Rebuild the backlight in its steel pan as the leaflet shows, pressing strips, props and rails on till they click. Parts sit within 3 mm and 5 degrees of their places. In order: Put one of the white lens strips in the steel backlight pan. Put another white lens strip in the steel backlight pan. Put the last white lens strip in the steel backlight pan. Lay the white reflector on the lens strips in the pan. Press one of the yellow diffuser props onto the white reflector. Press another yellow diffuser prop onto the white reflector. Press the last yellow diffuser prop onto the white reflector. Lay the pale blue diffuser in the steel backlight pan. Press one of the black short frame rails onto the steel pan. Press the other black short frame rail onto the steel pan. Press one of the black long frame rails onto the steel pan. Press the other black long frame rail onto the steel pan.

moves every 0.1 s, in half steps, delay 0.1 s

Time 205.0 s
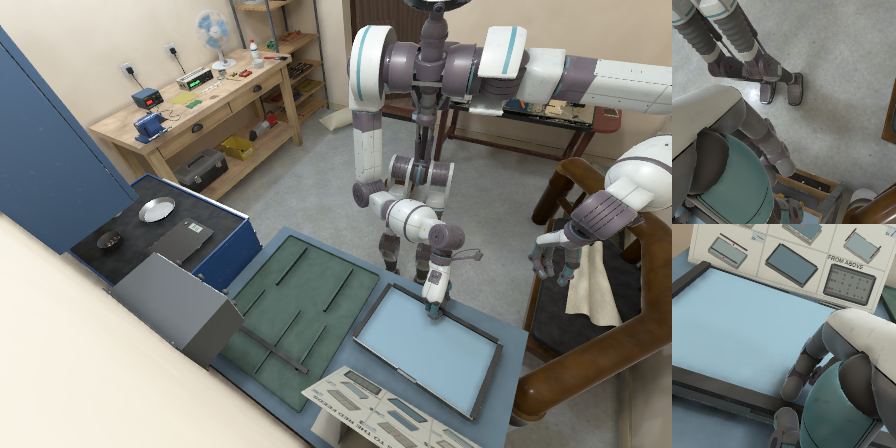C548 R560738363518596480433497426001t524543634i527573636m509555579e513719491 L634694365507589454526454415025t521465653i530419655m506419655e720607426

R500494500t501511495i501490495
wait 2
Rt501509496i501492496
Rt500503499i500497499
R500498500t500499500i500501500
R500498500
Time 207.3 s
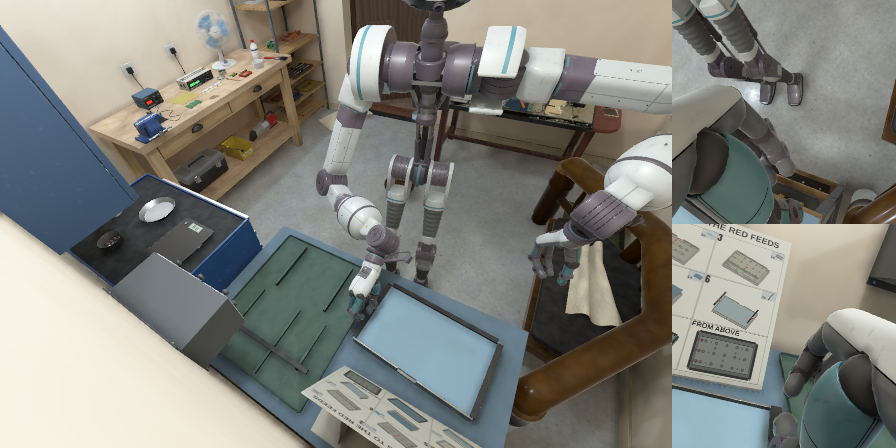C548 R492726355492585447433456440008t524538633i526578636m509554592e467711506 L633694365507589454526454415025t521465653i530419655m506419655e720607426

R379506486503498499500e427466510
R378502483506496496500e424460504
R378508483510494494500e423454501
R378506480511494492500e422448494
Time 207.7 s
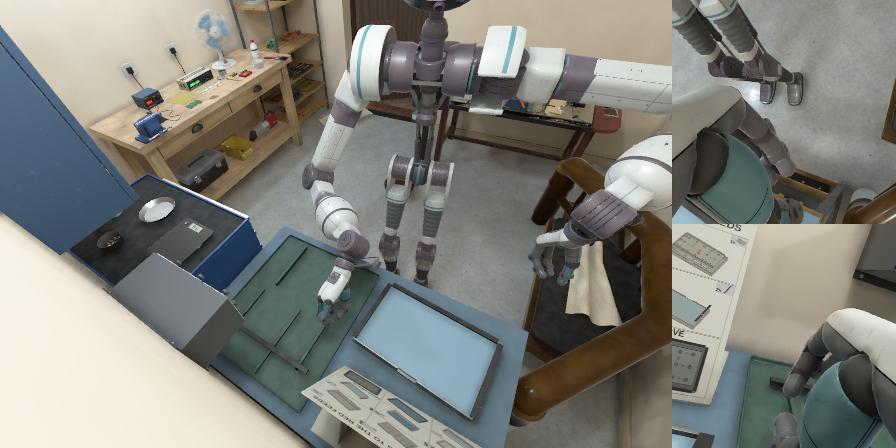C548 R468728352494586450434459438008t524538633i526578636m509555592e453704507 L634694366508589454526454415025t521465653i530419655m506419655e720607426

R376506480513492491500e422442490
R377512482517492488500e423438483
R378510480520490488500e425432475
R378510479522490484500e428426466
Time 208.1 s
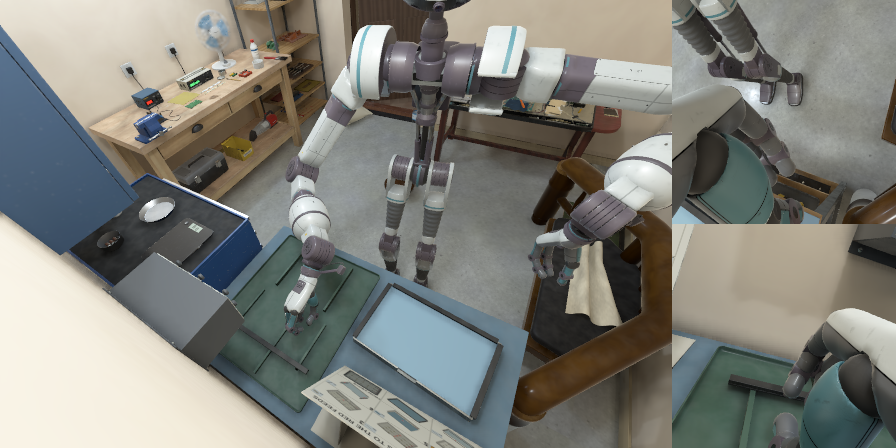C548 R444730349502591458435470431008t524538633i526578636m509555592e438691504 L634694365508589454526454415025t521465653i530419655m506419655e720607426

R377514478524490483500e435422456
R378518479527490482500
R400526481523490485500
R426536487518492487500
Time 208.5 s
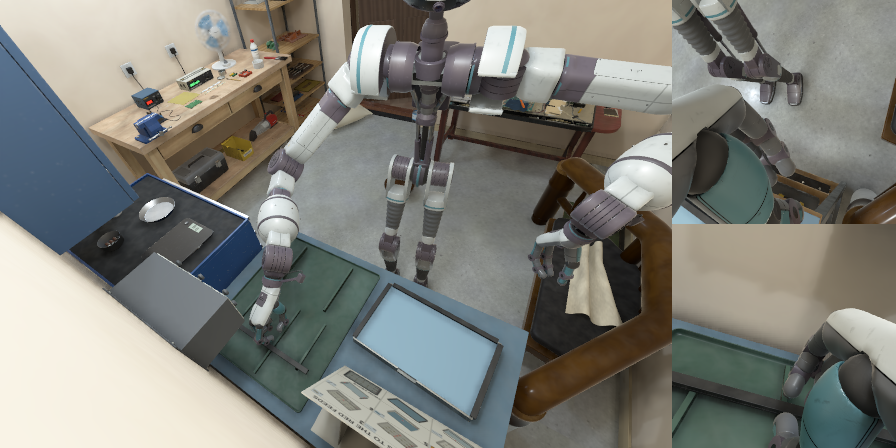C548 R420733345515596475438489423008t524538633i526578636m509555592e427677494 L633694365508589454526454415025t521465653i530419655m506419655e720607426

R465530494
R486508497
hold
hold
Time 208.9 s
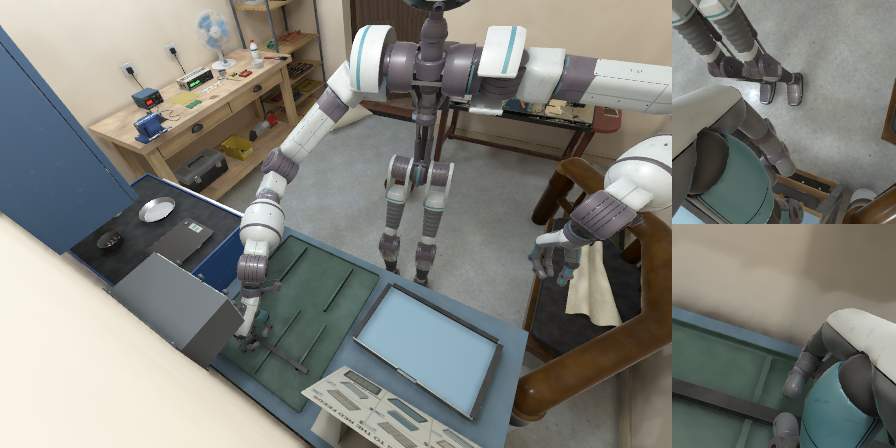C548 R413738344520596481440497420008t524538633i526578636m509555592e427675491 L633694365508589454526454415025t521465653i530419655m506419655e720607426

hold
hold
hold
R501504498
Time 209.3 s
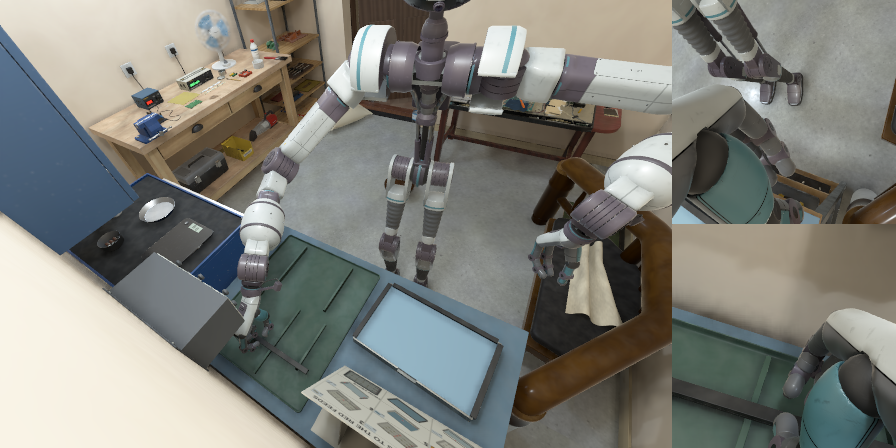C548 R413738344520596480440496420008t524538633i526578636m509555592e427676491 L634694365508589454526454415025t521465653i530419655m506419655e720607426

hold
hold
hold
R500512500
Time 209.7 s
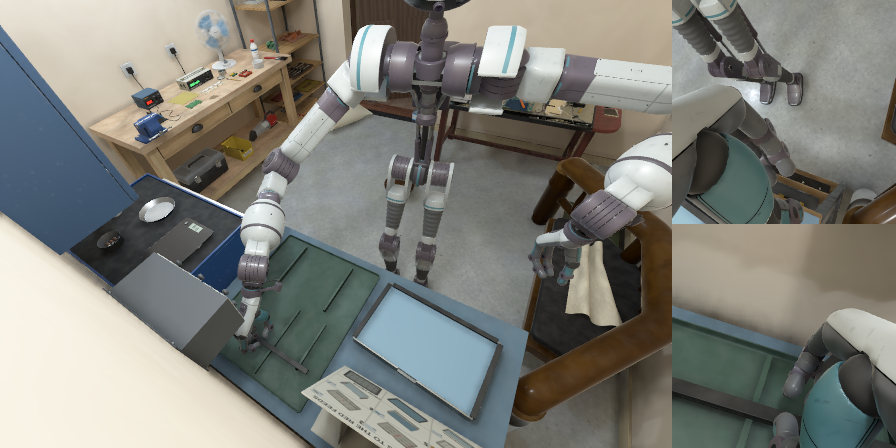C548 R414738344520596480440496420008t524538633i526578636m509555592e427676491 L634694365507589454526454415025t521465653i530419655m506419655e720607426

R500524500502498501500
R502530501
R500522500
R499514502
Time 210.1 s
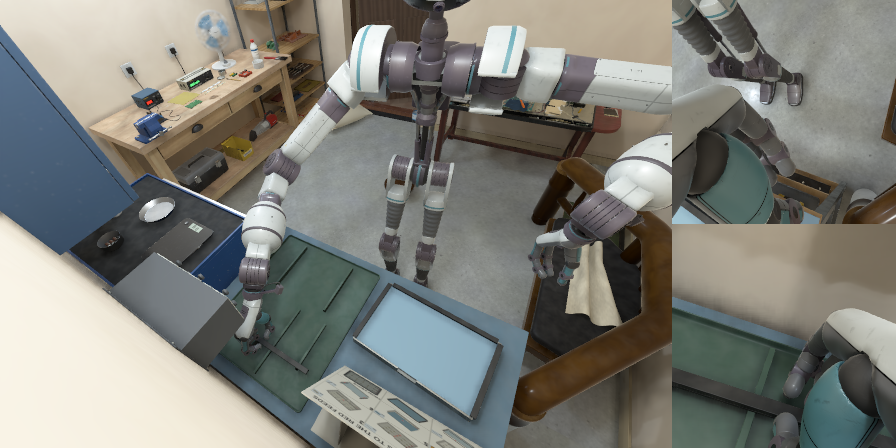C548 R414743344520596481440497420008t524538633i526578636m509555592e428677490 L634694365508589454526454415025t521465653i530419655m506419655e720607426

hold
hold
Rt500502500i500498500
Rt501505500i501495500
Ri501495500
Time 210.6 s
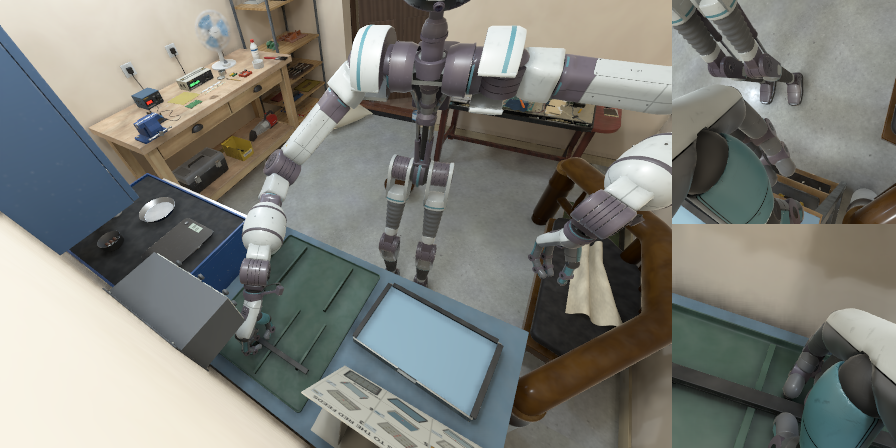C548 R414743344520596481440497420006t524539633i526576636m509555592e428677490 L634694365507589454526454415025t521465653i530419655m506419655e720607426

Rt500504500i500495500
Rt500500499i500498499
Rt501503498i501495497m500500498
Rt501507496i502492495m500499496
Rt501508496
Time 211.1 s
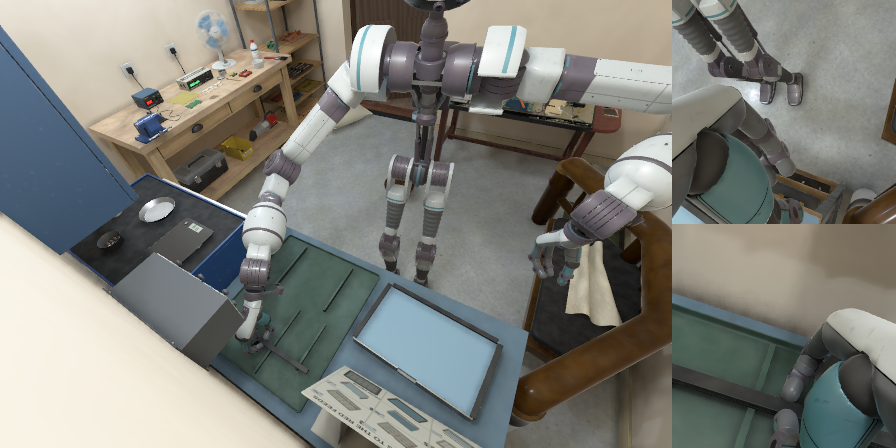C548 R414743344520596481440497420001t524542633i527572635m509555591e428677490 L634694365508589454526454415025t521465653i530419655m506419655e720607426

R501498498t501510496i502491496m500500496
R501492498i501491496m500500496
R500484500m500500496
R500474500i501490495m500500496
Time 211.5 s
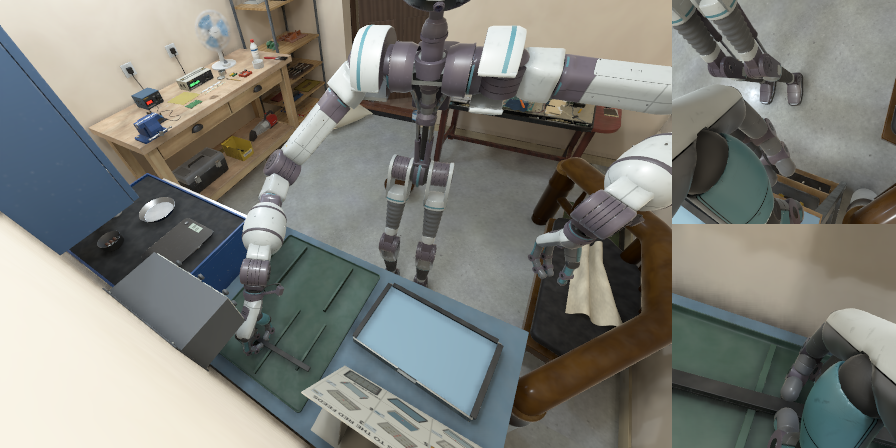C548 R414743344520596481440497420000t524542633i527572636m509554586e428677490 L634694365508589454526454415025t521465653i530419655m506419655e720607426

R500470500
R500478500m500500496
hold
hold
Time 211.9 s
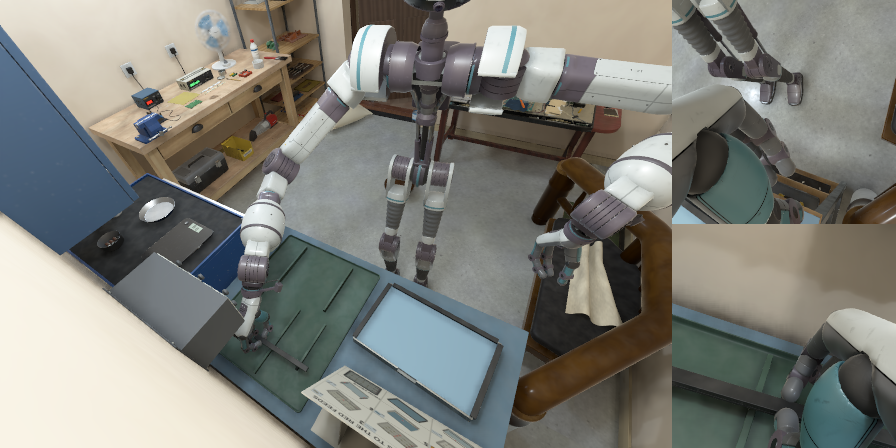C548 R414738344520596481440497420001t524542633i527572636m509554581e427676491 L634694365507589454526454415025t521465653i530419655m506419655e720607426

Rm500502498
hold
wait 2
R499498502
hold
